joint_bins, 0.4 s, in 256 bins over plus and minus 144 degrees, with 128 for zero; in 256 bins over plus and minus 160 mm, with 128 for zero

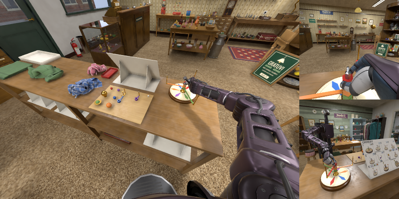R joints 73 53 -94 67 14 -34 135, 685 -391 120, 65 22 -72, 52 -83 21, 9, tips 15 26 104, 12 56 105, 5 38 53, -8 36 47, -18 35 43. Torso joints 689. Base. Head -10 47. Camera 131 -18 589, 67 -12 -73, -17 -98 0

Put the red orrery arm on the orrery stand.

127 128 128 127 127 128 130 0 128 128 128 128 128 128 128 128 128 128 128 128 128 128 128 128 128 128 128 128 128
